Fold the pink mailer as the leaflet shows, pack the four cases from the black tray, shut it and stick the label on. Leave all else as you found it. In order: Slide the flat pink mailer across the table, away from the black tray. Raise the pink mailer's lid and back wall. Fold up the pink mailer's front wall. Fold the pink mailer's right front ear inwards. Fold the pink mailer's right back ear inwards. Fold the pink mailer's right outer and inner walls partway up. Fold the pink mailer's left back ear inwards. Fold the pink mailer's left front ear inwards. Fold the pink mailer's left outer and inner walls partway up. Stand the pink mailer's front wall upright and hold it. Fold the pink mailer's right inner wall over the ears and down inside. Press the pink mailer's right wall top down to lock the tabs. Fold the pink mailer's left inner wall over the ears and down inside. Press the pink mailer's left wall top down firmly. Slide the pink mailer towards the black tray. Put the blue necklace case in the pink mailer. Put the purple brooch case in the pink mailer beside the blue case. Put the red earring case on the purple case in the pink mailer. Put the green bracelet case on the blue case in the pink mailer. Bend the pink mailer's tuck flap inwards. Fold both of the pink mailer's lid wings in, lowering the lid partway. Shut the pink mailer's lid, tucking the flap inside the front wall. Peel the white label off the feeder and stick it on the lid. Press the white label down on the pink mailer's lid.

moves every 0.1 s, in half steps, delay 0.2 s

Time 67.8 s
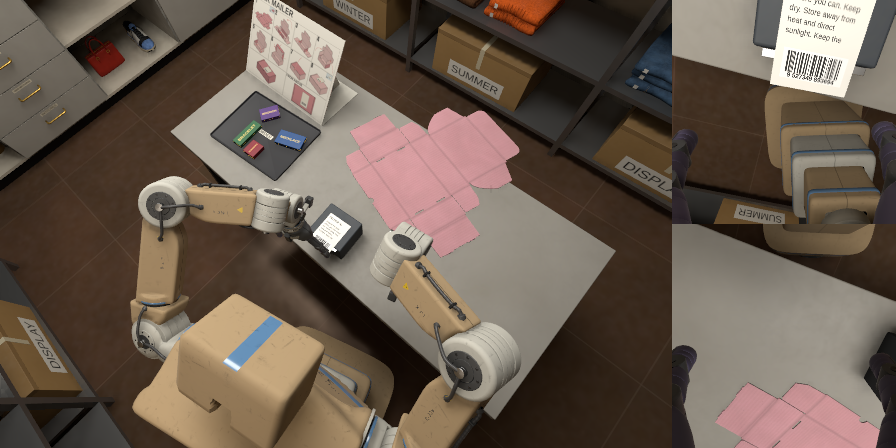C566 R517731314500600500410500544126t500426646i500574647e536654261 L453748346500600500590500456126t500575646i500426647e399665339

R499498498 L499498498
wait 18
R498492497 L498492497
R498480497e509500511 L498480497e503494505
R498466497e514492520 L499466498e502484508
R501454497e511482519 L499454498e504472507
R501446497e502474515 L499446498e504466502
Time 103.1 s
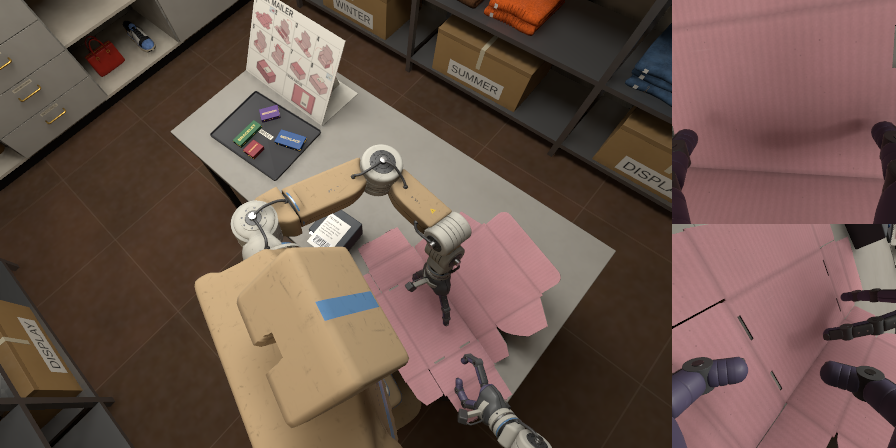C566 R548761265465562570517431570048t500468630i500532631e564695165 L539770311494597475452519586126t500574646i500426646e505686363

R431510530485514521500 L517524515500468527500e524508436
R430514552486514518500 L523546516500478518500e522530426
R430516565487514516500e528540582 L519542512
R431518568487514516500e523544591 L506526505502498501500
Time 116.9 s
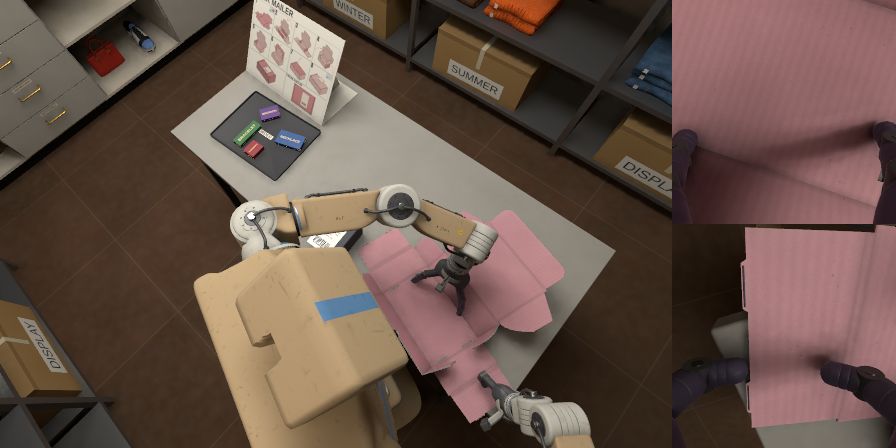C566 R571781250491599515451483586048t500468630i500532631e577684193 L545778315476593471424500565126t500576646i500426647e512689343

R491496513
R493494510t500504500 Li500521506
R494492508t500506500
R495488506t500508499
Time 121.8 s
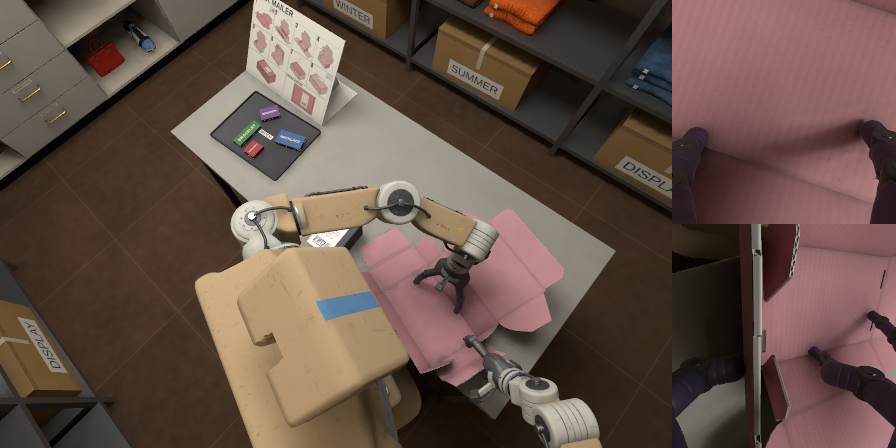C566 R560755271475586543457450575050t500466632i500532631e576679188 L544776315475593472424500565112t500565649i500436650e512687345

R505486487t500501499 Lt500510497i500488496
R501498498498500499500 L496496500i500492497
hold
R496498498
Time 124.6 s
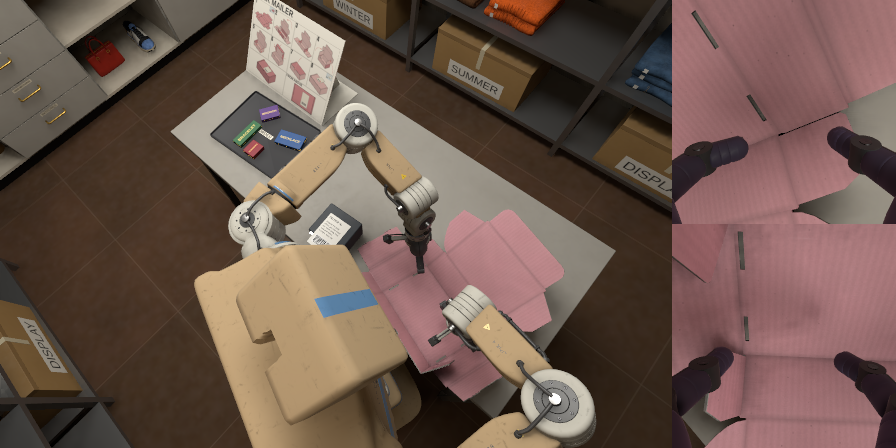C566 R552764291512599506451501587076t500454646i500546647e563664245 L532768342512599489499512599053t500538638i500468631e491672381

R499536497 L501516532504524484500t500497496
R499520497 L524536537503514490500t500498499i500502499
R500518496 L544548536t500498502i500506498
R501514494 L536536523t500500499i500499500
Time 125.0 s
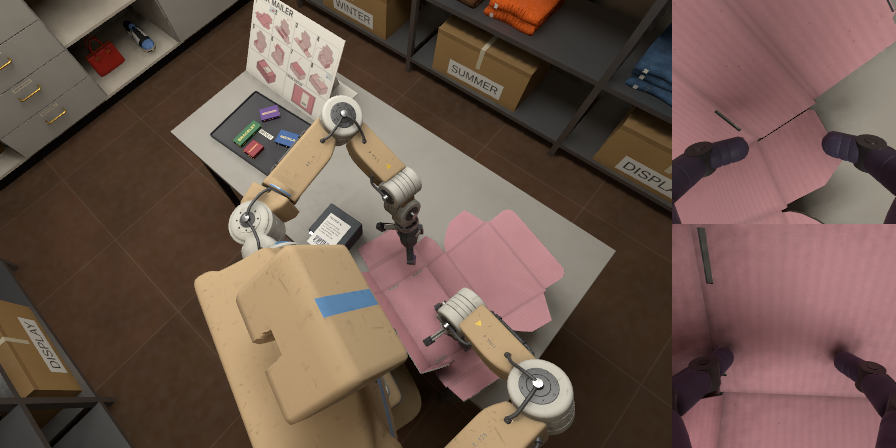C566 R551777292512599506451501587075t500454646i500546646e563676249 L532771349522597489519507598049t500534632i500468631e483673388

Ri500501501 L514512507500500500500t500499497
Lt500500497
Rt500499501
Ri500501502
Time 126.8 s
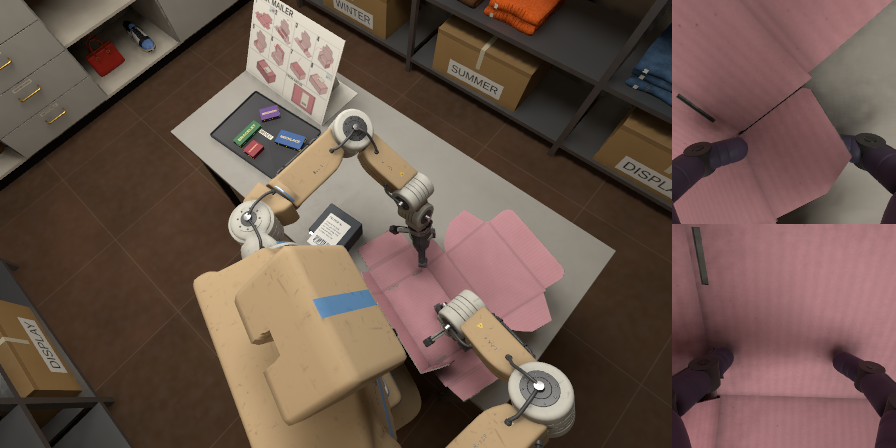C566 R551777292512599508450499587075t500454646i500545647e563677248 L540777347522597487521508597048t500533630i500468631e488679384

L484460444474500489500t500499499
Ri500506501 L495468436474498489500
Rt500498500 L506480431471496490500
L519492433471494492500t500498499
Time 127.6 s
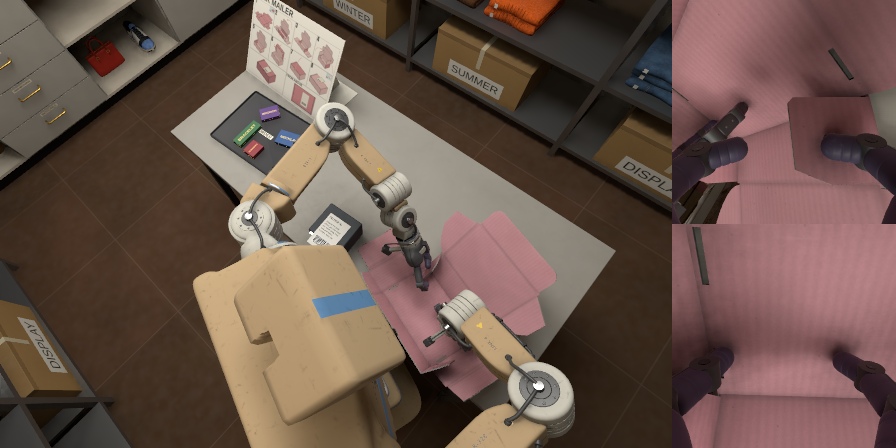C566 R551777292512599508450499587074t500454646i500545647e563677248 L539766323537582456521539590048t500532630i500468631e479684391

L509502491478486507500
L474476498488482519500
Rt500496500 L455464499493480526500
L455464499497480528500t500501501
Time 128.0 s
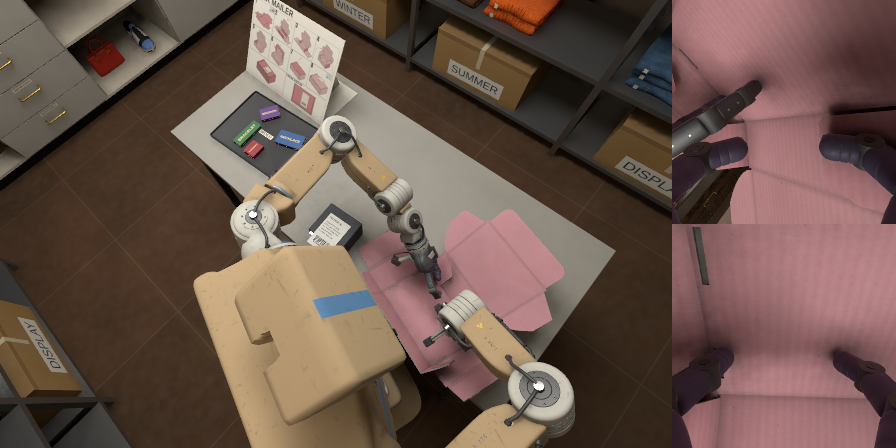C566 R551777292512599508450499587075t500454646i500545647e563677248 L545769318541572444514556582047t500532629i500468631e479692390

Ri500508500 L456466502496478529500
L458472503496478529500
L464484509500480527500
Ri500508501 L469496513503478529500
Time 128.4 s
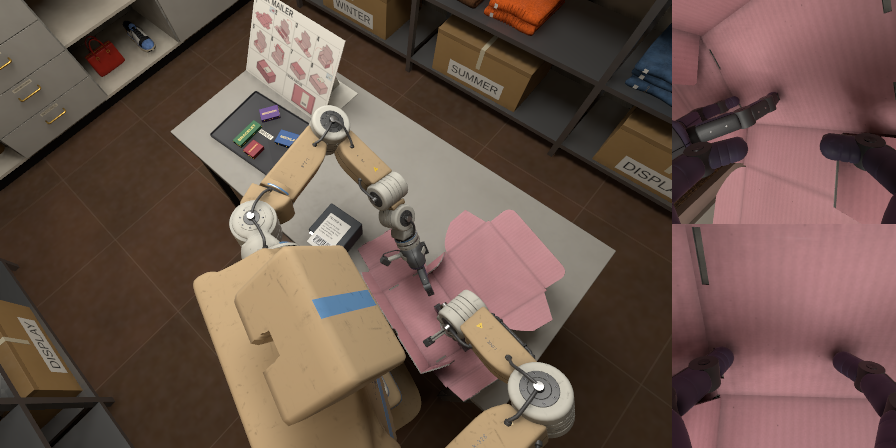C566 R551777292512599508450499587075t500454646i500545647e563677248 L535761319535577447490560580048t500532630i500468631e476686393

L472504515505478530500
L474506516504478527500e513480493
Rt500495500 L473508518504478527500
L473508518504476527500
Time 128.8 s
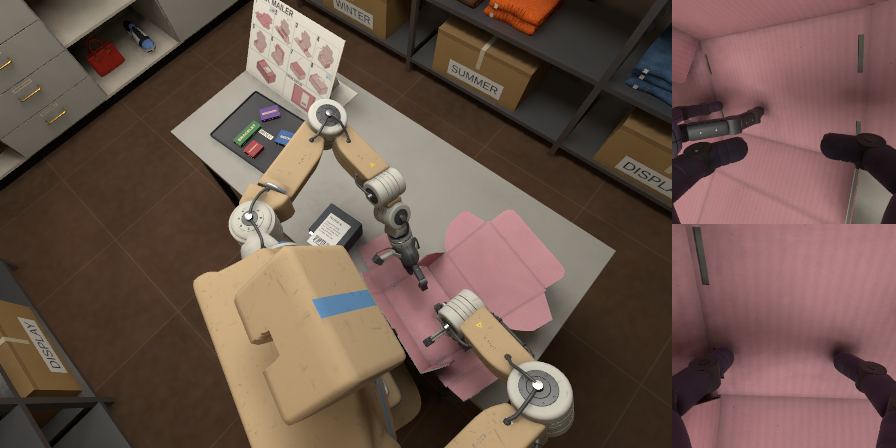C566 R551777292512599507451500587075t500454646i500545646e563677248 L528760322527584453465554576049t500533630i500468631e476682393

Ri500509501 L476508517504478527500
L476506517504478527500
L473506518504478527500
Rt500495501 L474508516505478525500
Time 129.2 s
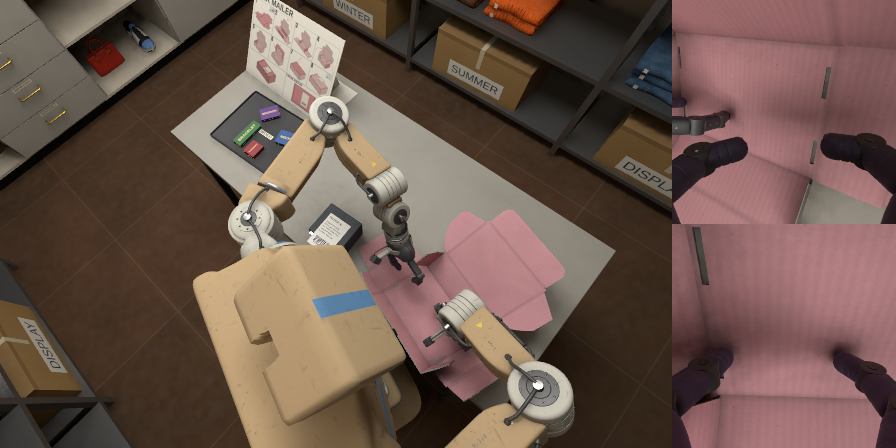C566 R551777292512599508450499587075t500454646i500545646e563677248 L522763326518589459442543569049t500533630i500468631e477679393

L476508517504478527500
L476508517506476528500
L476508517504478527500
Ri500510501 L473508518504478527500
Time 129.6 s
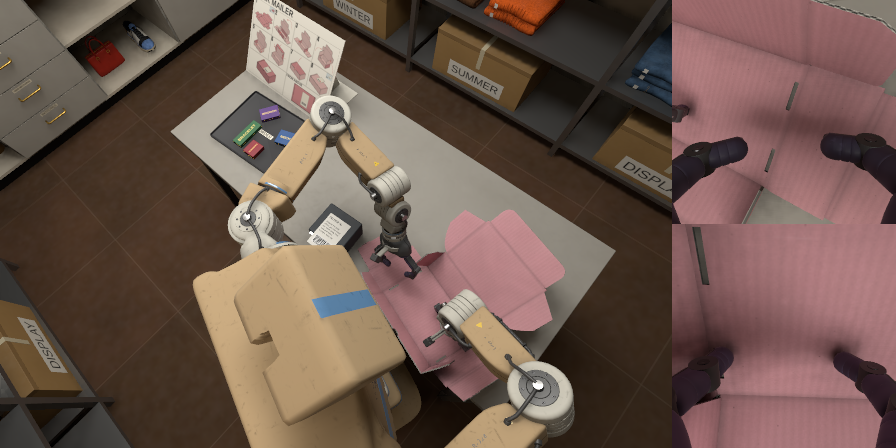C566 R551777292512599507450500587075t500454646i500545646e563677248 L517765330506593463424528559049t500533630i500468631e478678392

Ri500510502 L473508518504478527500
L474508516504476527500
L469512509504480522500
Rt500495500 L461518502505484521500
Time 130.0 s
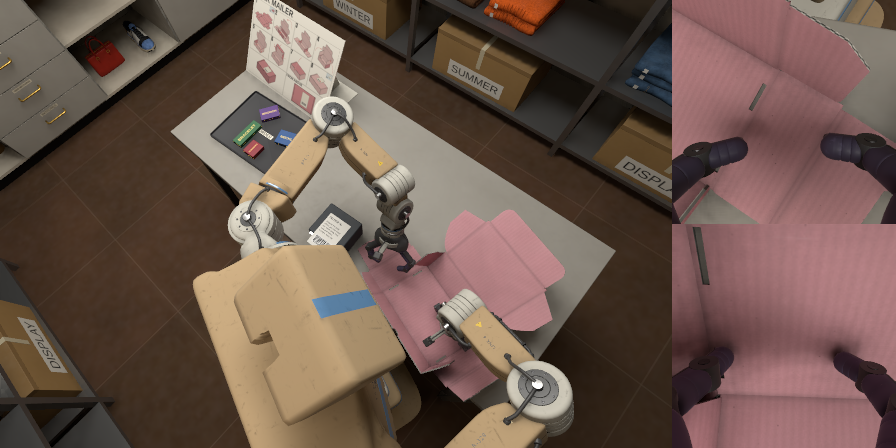C566 R551777292512599507451500587075t500454646i500545646e563677249 L511767335493594466411510545049t500533630i500468631e479678391

Ri500506501 L445528485503490513500e494518504
Rt500502500i500496500 L434536466e494526504
Rt500507499i500489499 L458526463e501524498
L492512467500500500500
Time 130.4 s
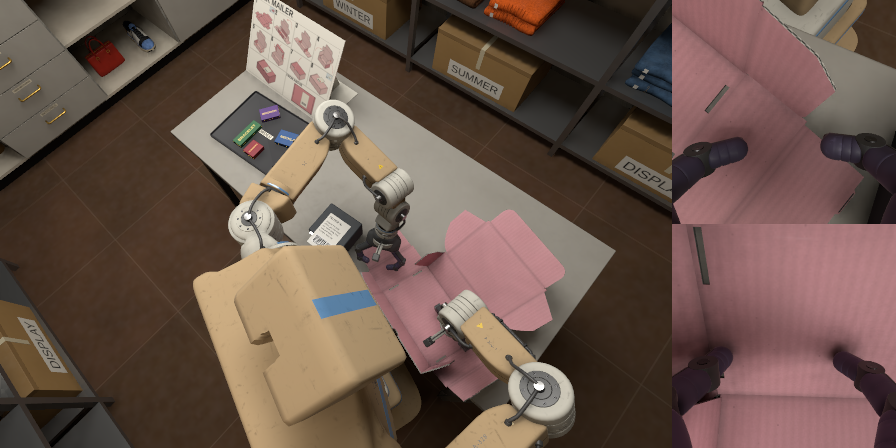C566 R551777292512599508450499587076t500453646i500545647e563677248 L502772335484593467406496534049t500533630i500468631e479681392

Rt500507500i500493500 L514504464
Rt500505501i500495501 L524500463
Rt500504501i500496501 L537486481496498498500
Rt500502500i500497501 L549470505489496495500
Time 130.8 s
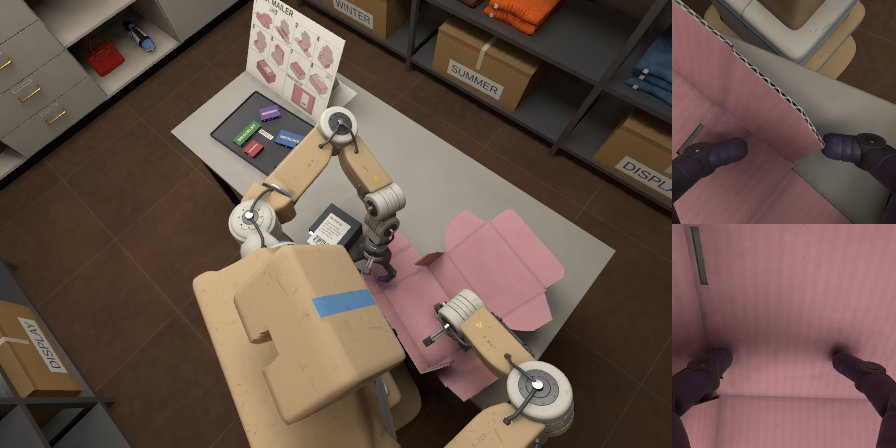C566 R551778293512599507450499587075t500453645i500545646e563677248 L498776328484593467406495533049t500533630i500468631e482685389

Ri500497501 L557466511486494488500
Rt500501500i500498501 L561468504481492484500
L561474486479496480500t500499499
Ri500499501 L559480472479500480500
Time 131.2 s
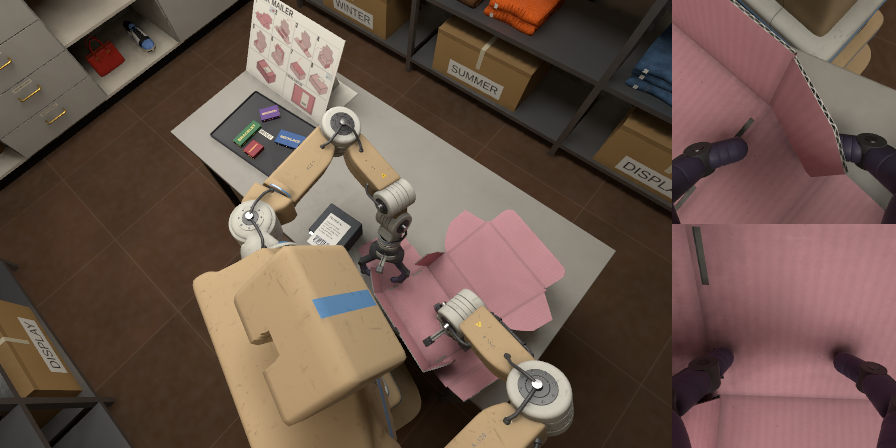C566 R551778293512599507450500587075t500454646i500545645e563677249 L508772327489591461405501531049t500533631i500468631e482684389

L552488459480502478500e501516498
L545496447479502476500t500498499e502524496
Ri500499501 L528504440480502474500
L515510440480504474500
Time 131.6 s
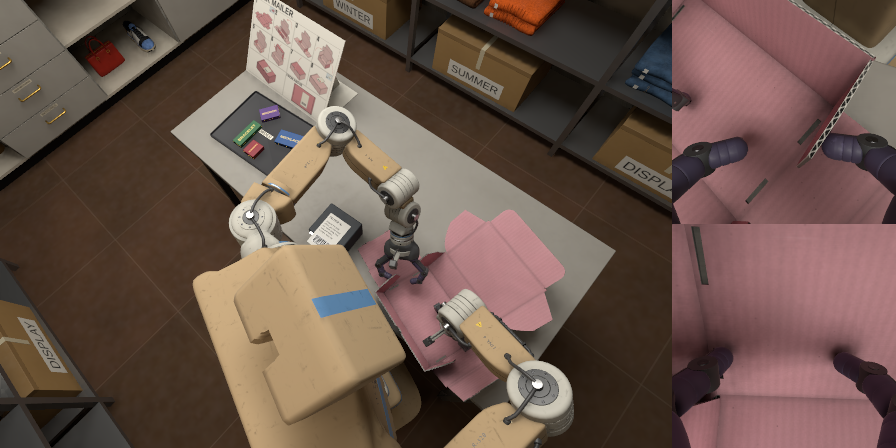C566 R551778292512599507450500587075t500454645i500545645e563677249 L521768322502585447406520528049t500533630i500468631e480686390

L498512443479504471500
L487510451483506471500
Ri500499501 L499484493498510477500t500500501
L517456538515514483500
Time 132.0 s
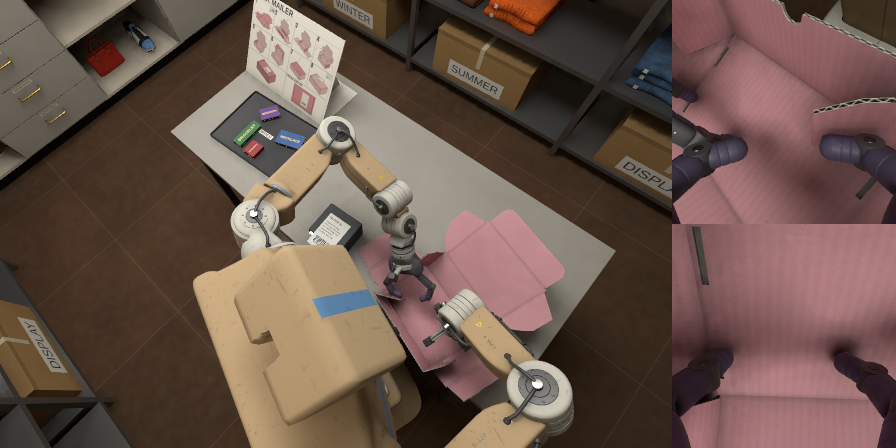C566 R551778292512599507450500587075t500454645i500546645e563677249 L525769309516574434413542526048t500532629i500468631e478695390

L521446560525516486500
L510456564528516490500t500501500
Rt500500501 L494474564529516492500
L480490564530518495500e492454507
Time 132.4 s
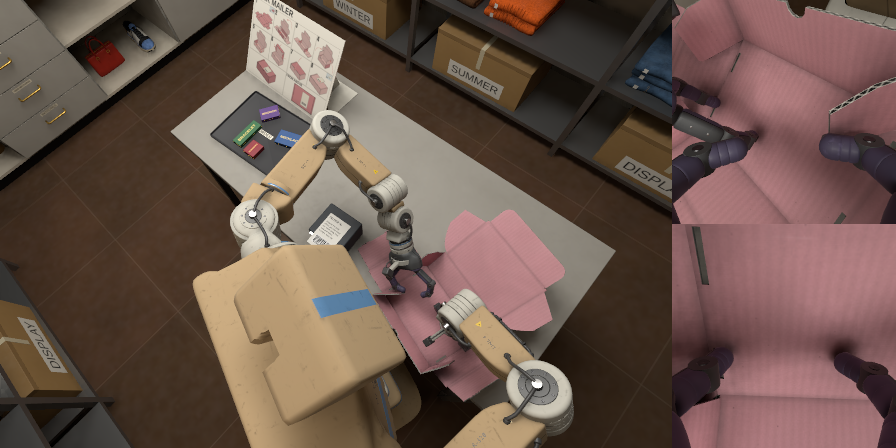C566 R551778292512599507450500587075t500454645i500546645e563677249 L527763314520576438423552538048t500532630i500468631e475689393

L472500567529518497500e489456508
L470504568530520498500e488464505
L468508567530520499500
L468516567530518499500
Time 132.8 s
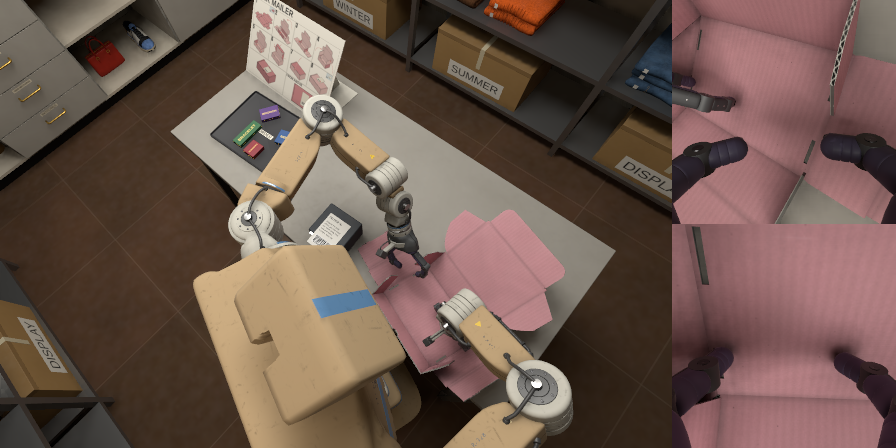C566 R551778292512599507450500587075t500454646i500545645e563677249 L524760329517586452432545557048t500533630i500468631e473679395

L467528568527518500500
L465540568527520500500
L463546567528520503500
L467544564526518502500
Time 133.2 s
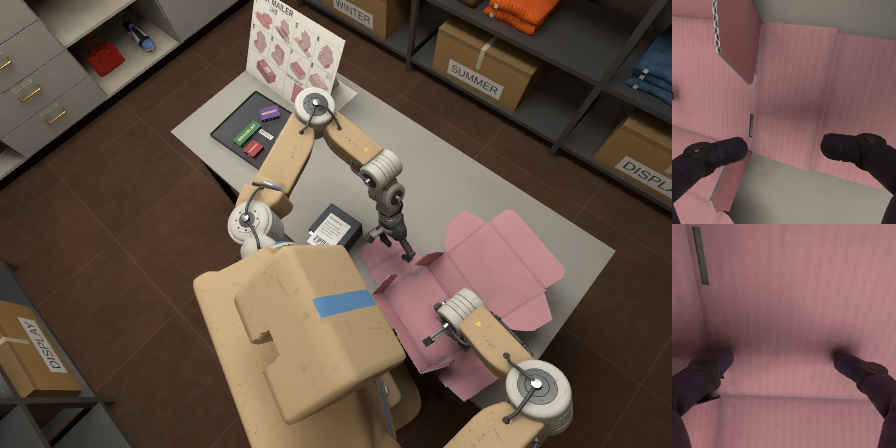C566 R551778292512599507451500587075t500454646i500545645e563677249 L517765345513594469442532575049t500533630i500468631e469676396

L479526541517512502500
L490510515e504496502
hold
hold
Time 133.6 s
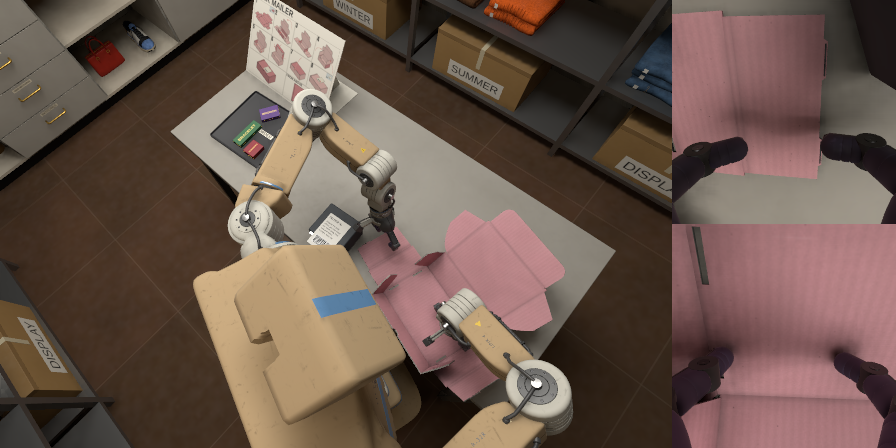C566 R551778292512599507451500587075t500454646i500545645e563677249 L510774358508598484452518586049t500533630i500468631e467678397

L499518497
L499536497
L501532494
L503518490
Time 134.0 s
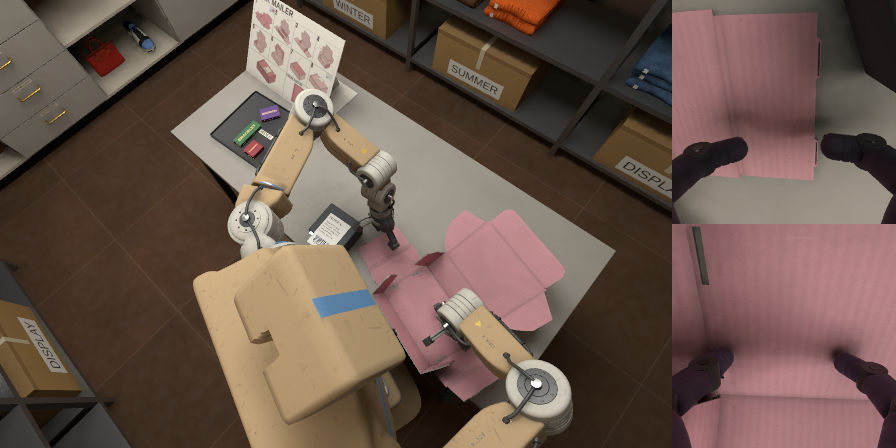C566 R551778292512599507451500587075t500454646i500545645e563677249 L510776359508598484452517586049t500533630i500468631e468678397

L506506485
L506500483
L507496486
L507496486
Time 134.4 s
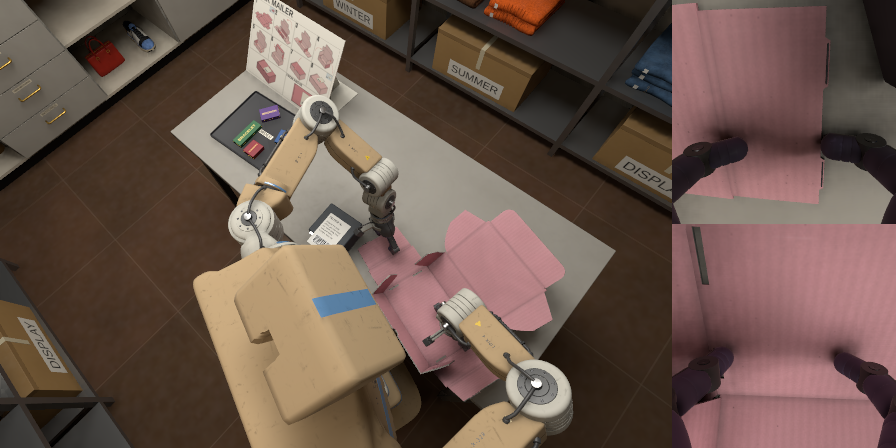C566 R551778292512599507451500587075t500454646i500545645e563677249 L511781357508598484452517586049t500533630i500468631e470681396

L505494489t500495500
L503490490
L502488492t500492499
L504486493t500491498
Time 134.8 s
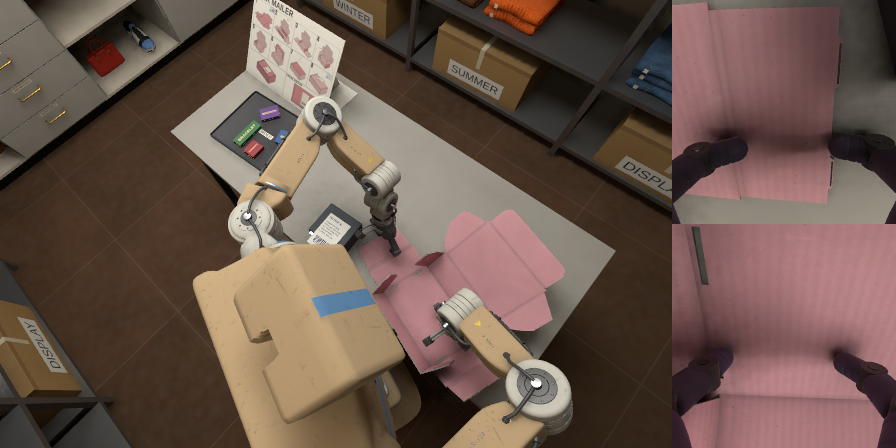C566 R551778292512599507450500587075t500454646i500545645e563677249 L511781356508599485452517586054t500538631i500468631e472681395

L505484491t500490498
L505480489t500489498
L506476488
L507474486t500488497
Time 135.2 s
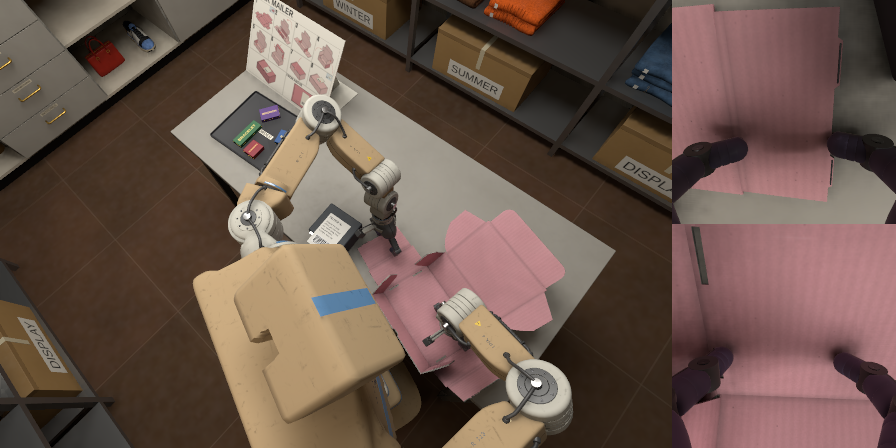C566 R551778292512599507450500587075t500453646i500545645e563677249 L511778356508599485452517586053t500538632i500468631e472680395

L506474483t500488497
L507474481t500487497
L512472477
L514470473t500488498
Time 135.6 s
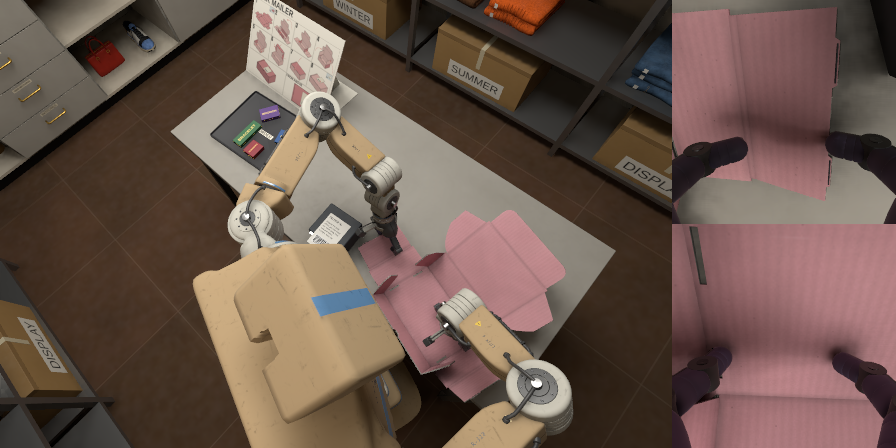C566 R551778292512599507450500587075t500452646i500544645e563677249 L512774355508599485452517586052t500536632i500468631e472678395

L516472470t500488498
L515476472
L501486494496500495500t500489500e486490506
L486500522t500492500
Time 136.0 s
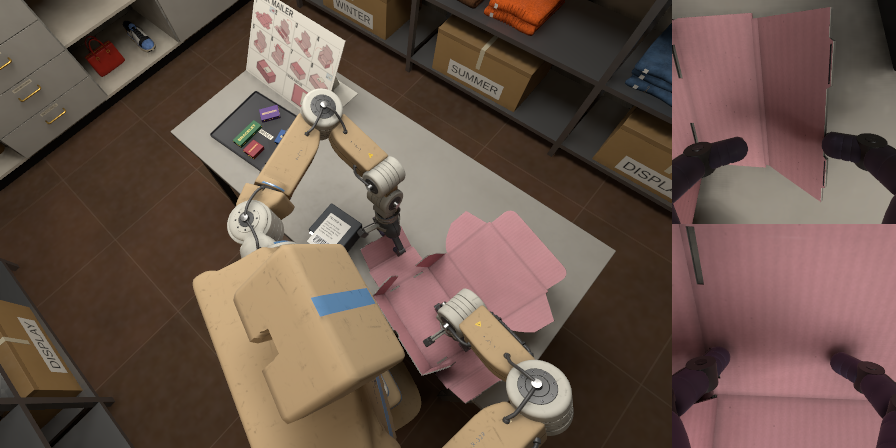C566 R551778292513599507450500587075t500451646i500543645e563677248 L513768352507599486452516586049t500534631i500468631e474674394

L477528540495500497500t500497501
L474552541495500497500t500506500
L484556523493500496500t500509499
L496548503491500495500
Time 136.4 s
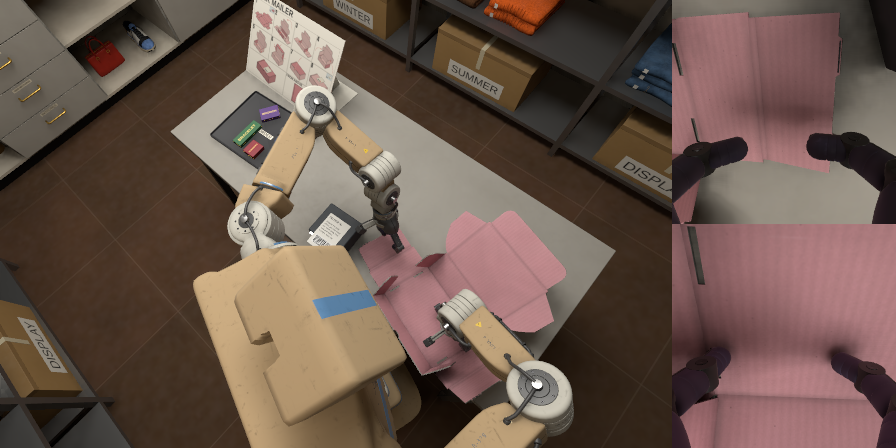C566 R551778292512599507450500587075t500452646i500543645e563677249 L512769355509598483452519586039t500523631i500468631e468675397

L510522480487500491500
L518500464480500487500
L519486463474500484500
L516484468474500484500
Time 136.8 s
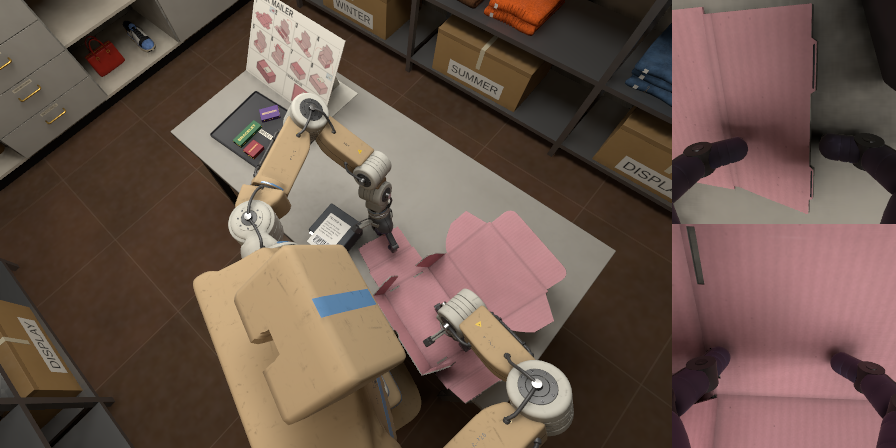C566 R551778292512599507450500587075t500451646i500543645e563677249 L511779357513596476453527584048t500532630i500468631e463682399

L510486480483500489500
hold
hold
hold
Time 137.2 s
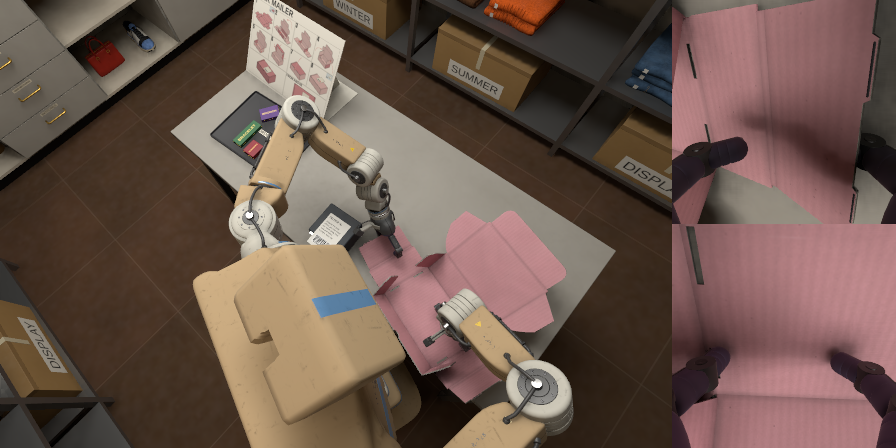C566 R551778292513599507450500587075t500451646i500543645e563677249 L514777350522589461457545578048t500533630i500468631e458685400

L504476488489500495500
L508456480479500489500
L513448475474500484500
L516450468471500483500
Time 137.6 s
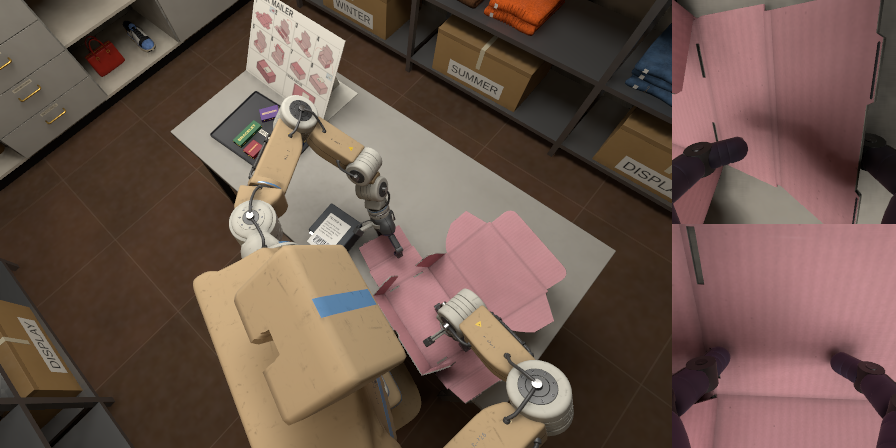C566 R551778292512599507450500587075t500451646i500543645e563677249 L515775349524587457457549576048t500533630i500468631e456685401

L521458459472500485500t500499500e486506502
L526466450479500489500e510504498
L530476446495500497500
L531482440509500505500
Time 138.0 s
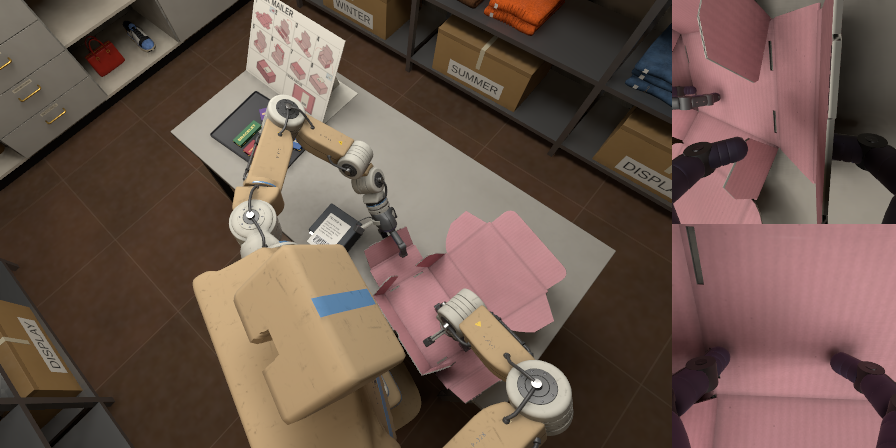C566 R551778292513599507450500587075t500451646i500543645e563677249 L519764343533574441464568564049t500533630i500468631e450686402

L531490440518500509500
L531498440523500512500t500500502
L530508441525500513500
L524510454524500515500t500505505
